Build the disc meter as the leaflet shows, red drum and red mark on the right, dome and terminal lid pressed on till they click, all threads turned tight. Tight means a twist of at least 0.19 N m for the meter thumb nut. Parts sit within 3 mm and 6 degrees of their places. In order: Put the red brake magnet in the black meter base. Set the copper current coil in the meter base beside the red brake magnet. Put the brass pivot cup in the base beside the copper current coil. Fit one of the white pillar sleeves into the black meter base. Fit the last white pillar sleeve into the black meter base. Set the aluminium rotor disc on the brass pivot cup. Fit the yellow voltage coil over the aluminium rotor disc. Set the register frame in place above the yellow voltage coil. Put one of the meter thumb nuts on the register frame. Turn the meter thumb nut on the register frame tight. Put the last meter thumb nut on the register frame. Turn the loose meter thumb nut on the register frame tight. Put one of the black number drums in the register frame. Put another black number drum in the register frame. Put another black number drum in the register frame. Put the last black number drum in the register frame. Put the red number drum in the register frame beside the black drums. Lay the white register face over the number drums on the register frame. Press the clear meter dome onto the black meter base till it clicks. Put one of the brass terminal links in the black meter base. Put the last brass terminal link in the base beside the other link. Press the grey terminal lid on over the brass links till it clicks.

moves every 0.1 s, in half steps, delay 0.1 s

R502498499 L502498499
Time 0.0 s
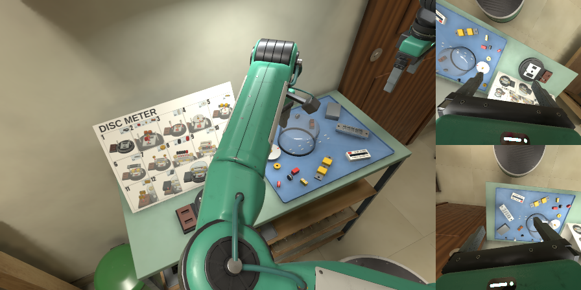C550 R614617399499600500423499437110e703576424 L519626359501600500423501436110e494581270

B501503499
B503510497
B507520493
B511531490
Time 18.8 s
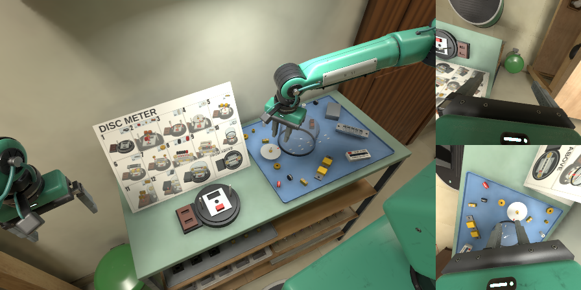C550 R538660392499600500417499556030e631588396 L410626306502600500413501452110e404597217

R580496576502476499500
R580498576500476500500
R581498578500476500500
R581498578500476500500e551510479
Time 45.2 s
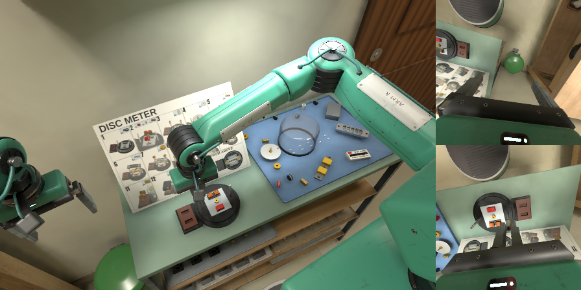C550 R472662341499600499409499459011e556590382 L410626306502600500413501452110e404597217

hold
R503498500
hold
R503502500
R503504500
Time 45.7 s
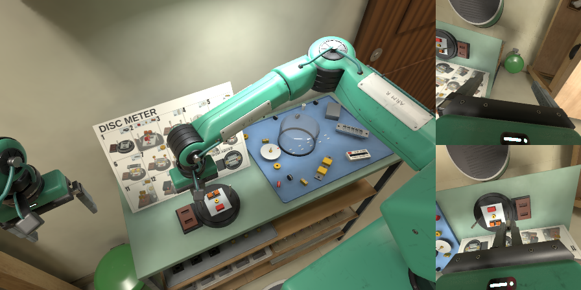C550 R472662341499600499409499459011e556590381 L410626306502600500413501452110e404597217

R503506500
R503504500
R504504499
R503506497
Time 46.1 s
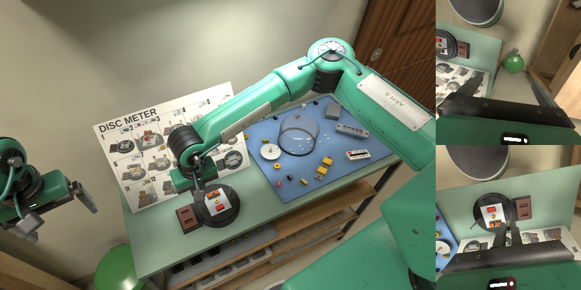C550 R473663341499600499409499459011e556591382 L410626306502600500413501452110e404597217

R502506499
R502506499
R503506497
hold
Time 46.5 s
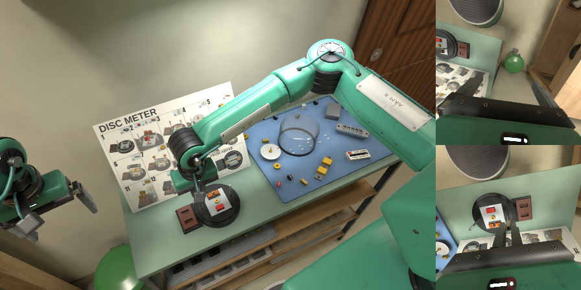C550 R472665341499600500409499459011e556591382 L410626306502600500413501452110e404597217

R504498499
hold
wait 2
R503514497
R503530497
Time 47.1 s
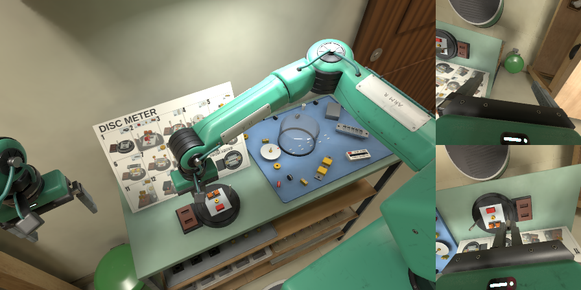C550 R473665341499600500409499459011e556592382 L410626306502600500413501452110e404597217

R503542497
R503546500
R503544500
R504538499
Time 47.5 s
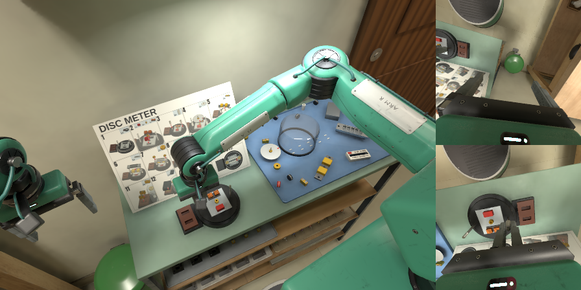C550 R473673341499600499409499459011e554596382 L410626306502600500413501452110e404597217

R503526500
R502516499
R502506499
hold
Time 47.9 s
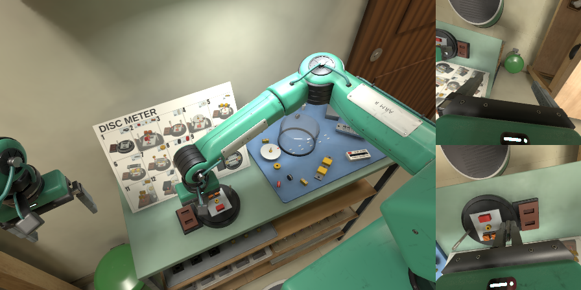C550 R473680341499600499409499459011e554600382 L410626306502600500413501452110e404597217

hold
R504498499500500500510
R504498499500500500506
hold
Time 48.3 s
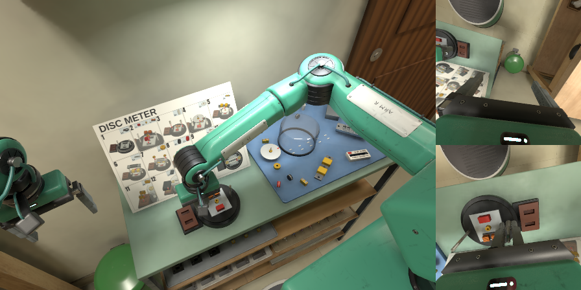C550 R473680341499600499409499459021e554600382 L410626306502600500413501452110e404597217

hold
R503494500
R503478500
R503454500
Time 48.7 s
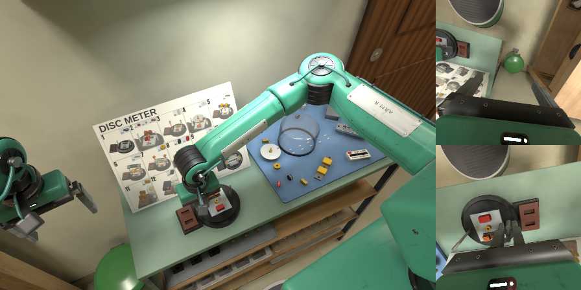C550 R473679341499600499409499459017e554600382 L410626306502600500413501452110e404597217

R503424500
R509408508500500500508
R532424533e537456515
R557456559
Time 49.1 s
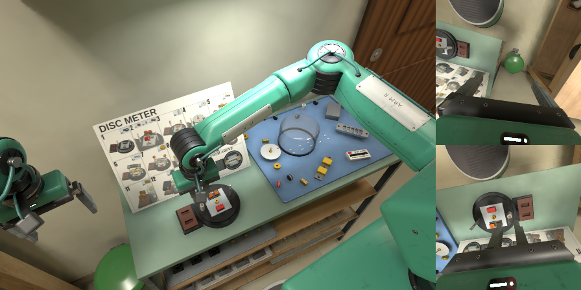C550 R474663342499600500409499459025e556593382 L410626306502600500413501452110e404597217

R573480577
R578494583
R578498583
R575498580
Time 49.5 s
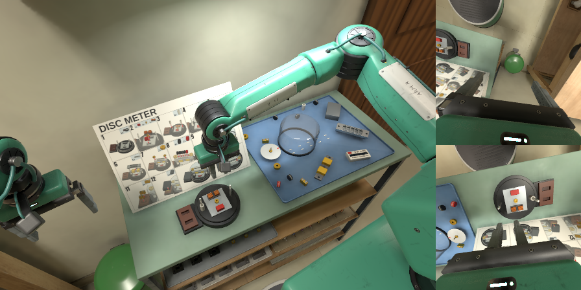C550 R489660359498600499409498459025e574589391 L410626306502600500412501452110e404597217

R575498580502500499500e585500524
R577498582e586502520
R577498582e585504516
R578498583e584506512
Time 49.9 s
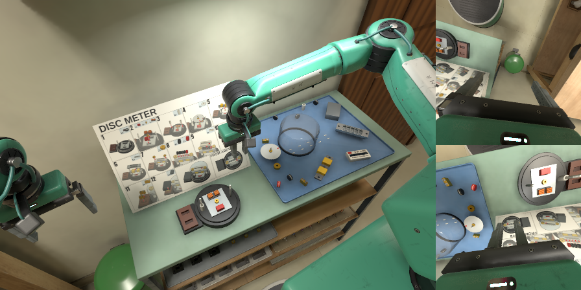C550 R505660377499600500409499459025e593589396 L410626306502600500413501452110e404597217

R577498582e580504507
R575498580
R574498582
R575498583
